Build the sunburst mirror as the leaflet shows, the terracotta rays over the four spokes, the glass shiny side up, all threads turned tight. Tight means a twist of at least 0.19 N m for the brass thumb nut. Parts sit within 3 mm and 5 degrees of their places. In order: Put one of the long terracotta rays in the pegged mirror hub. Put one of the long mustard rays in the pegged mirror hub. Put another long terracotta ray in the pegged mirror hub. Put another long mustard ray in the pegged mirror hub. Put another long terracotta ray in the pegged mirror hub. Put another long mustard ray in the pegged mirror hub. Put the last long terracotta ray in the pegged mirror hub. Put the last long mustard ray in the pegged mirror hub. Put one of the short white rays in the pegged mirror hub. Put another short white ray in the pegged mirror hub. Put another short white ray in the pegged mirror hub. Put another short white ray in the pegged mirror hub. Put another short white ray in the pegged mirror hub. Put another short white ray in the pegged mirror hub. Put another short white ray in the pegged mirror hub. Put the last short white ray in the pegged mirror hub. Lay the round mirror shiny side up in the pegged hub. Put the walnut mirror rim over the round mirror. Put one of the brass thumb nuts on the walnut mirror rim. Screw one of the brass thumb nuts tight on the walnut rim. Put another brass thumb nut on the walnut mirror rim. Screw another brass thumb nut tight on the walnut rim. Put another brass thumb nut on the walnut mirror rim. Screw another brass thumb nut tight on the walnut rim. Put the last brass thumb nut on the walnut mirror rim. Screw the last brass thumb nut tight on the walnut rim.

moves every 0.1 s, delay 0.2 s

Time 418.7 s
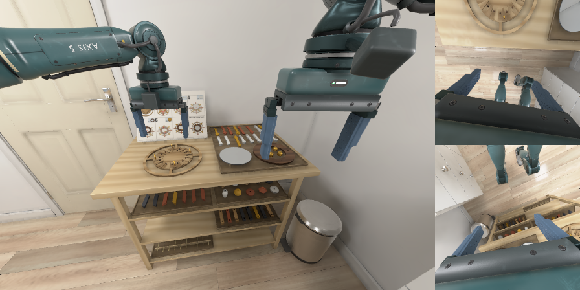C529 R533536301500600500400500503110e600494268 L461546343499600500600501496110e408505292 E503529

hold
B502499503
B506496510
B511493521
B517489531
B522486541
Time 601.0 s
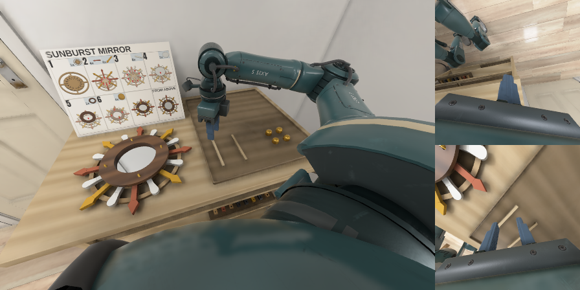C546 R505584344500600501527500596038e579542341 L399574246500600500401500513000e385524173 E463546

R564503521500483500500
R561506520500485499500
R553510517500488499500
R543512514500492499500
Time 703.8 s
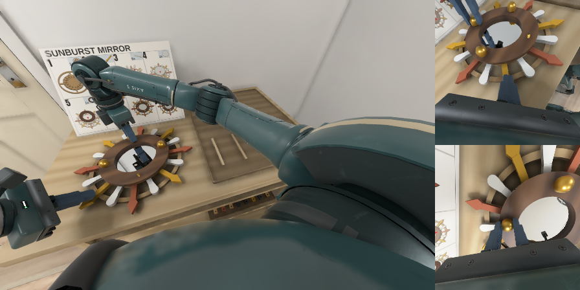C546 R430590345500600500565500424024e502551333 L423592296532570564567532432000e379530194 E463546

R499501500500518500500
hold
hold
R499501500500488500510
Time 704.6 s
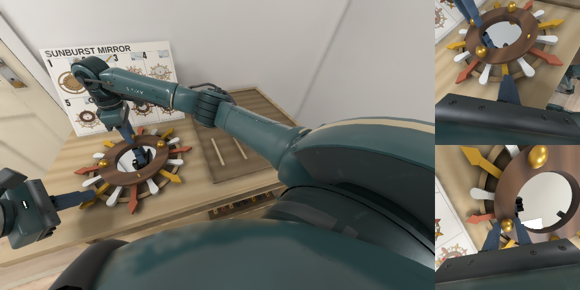C546 R429591344500600500537500407032e502552333 L423592295532570564567532432000e379530194 E463546

R500500500500442500500
R500500500500442500500
R500500500500442500500
R500500500500442500500
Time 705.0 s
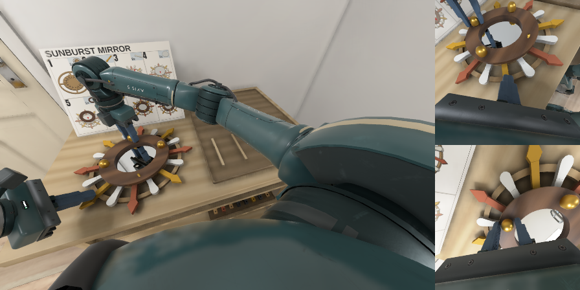C546 R430591345500600500594500465032e503550334 L423592296532570564567532432000e379530194 E463546

R500500500500442500500
R499500501500442500500
R500500501500442500500
R500500500500442500500
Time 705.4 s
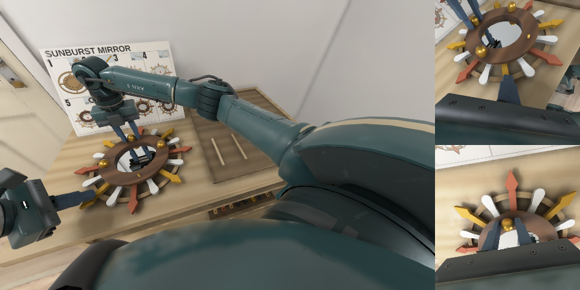C546 R430591344500600500587500550032e503548334 L423592295532570564567532432000e379530194 E463546

R500500500500442500500
R499501500500442500500
R500500500500442500500
R500500500500442500500
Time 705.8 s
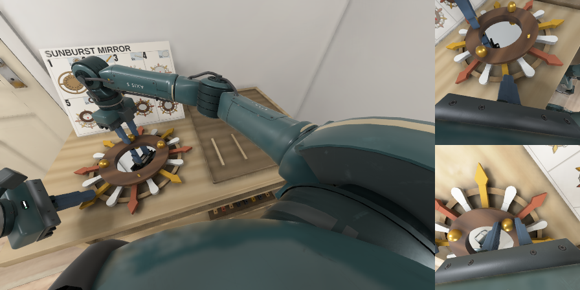C546 R430591345500600500517500599032e503546334 L423592295532570564567532432000e379530194 E463546

R500500500500442500500
R500501500500442500500
R499500500500442500500e501500500
R499500500500442500500
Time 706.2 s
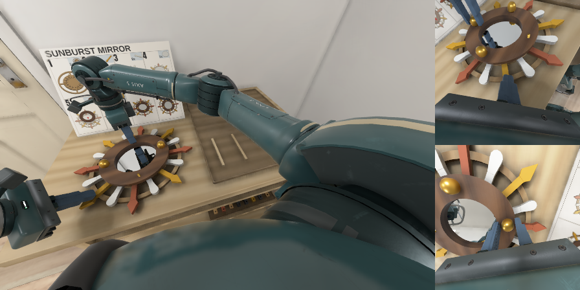C546 R430591345500600500435500576032e504544335 L423592295532570564567532432000e379530194 E463546

R500500500500442500500
R500500500500442500500 L500503500
R500501500500444500485
R500500500500454500500
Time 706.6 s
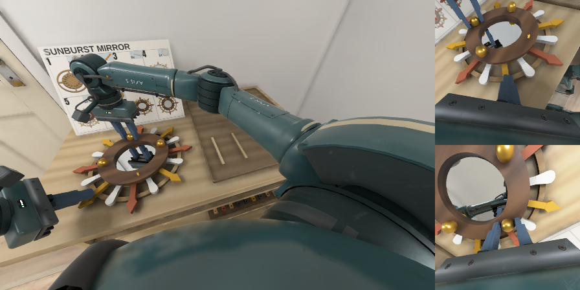C547 R422589344500600500400500498032e496543334 L415591295532570564567531432000e371530193 E463546

R500500501500469500500
R499500500500492500500
R499500500500513500500
R499500500500529500500 L500504499
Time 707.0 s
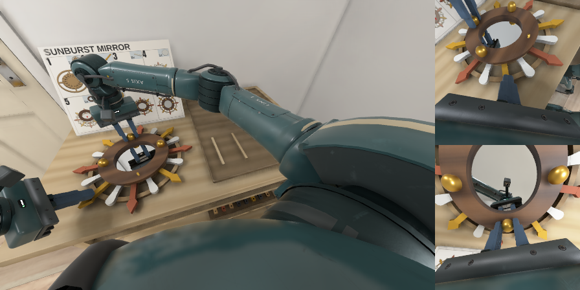C547 R422590344500600500424500435024e497542335 L415591295532570564567531432000e371530193 E463546

R500500501500539500490
R500500501500542500500
R500500501500543500500
R500500501500543500500
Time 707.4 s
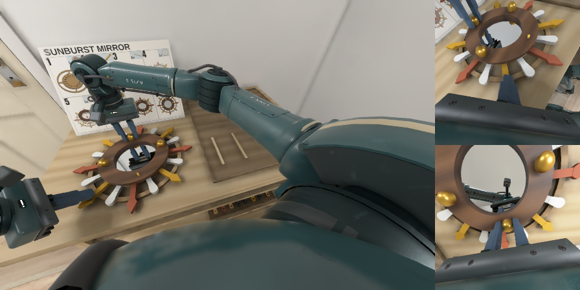C547 R422590344500600500405500467024e497542334 L415591295532570564567531432000e371530193 E463546

R500500501499543500500e499506499
R500500501499543500500
R500500501500543500500
R500500501500543499500
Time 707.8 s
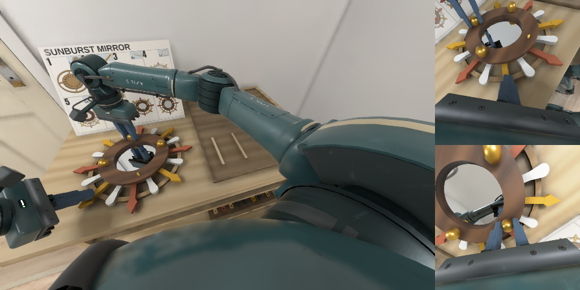C547 R422590344500600500405500531024e496544334 L415591295532570564567531432000e371530193 E463546

R500500501500543499500
R500500500500543500500
R500500500500543500500
R500500500500543499500
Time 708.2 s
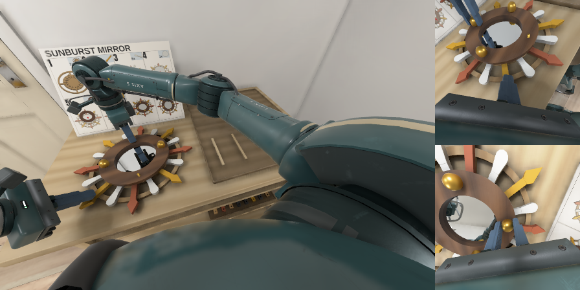C546 R430591345500600500444500583024e503545335 L423592296532570564567532432000e379530194 E463546

R500500500500542499500
R500500500500542500500
R500500500500543500500
R500500500500543500500 L500503499
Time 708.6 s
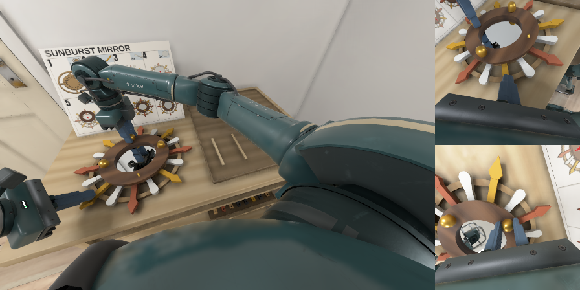C546 R430591345500600500505500600024e503546334 L423592295532570564567532432000e379530194 E463546

R500500500499543500500
R500500500499544500500
R500500500500544500500 L500504499
R500500500500544500500
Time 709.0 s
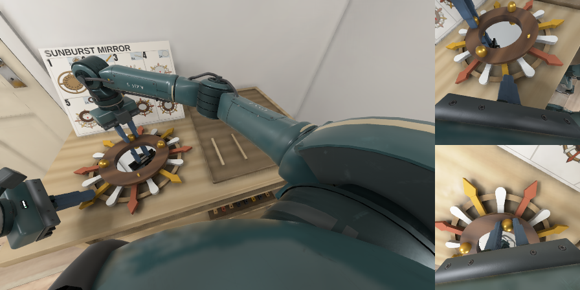C546 R430591345500600500564500577024e503547334 L423592295532570564567531432000e379530194 E463546

R500500500500544500500e499505499
R500500500500545500500
R500500500500544500500
R500500500500544500500
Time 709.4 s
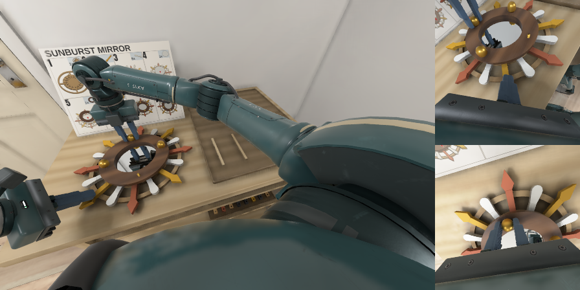C546 R430591345500600500598500522025e503548334 L423592295532570564567532432000e379530194 E463546

R500500500500544500500
R500500501500544500500
R500500501499542500500
R500500500499535500500
